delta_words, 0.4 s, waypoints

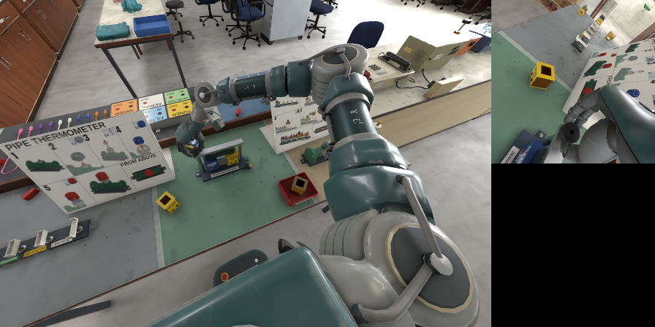R -188 487 365, 1 100 -1, -90 0 -43, 21, tips 13 28 124, 24 64 126, 6 64 125, -10 42 56, -22 42 51. Base. Head -24 57. Camera 654, 0 84 54, 100 0 0

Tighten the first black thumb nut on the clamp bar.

R right 1 down 1 cw 13 close 15t504515496i498490497m500493497r500500500l500500500 B500500500
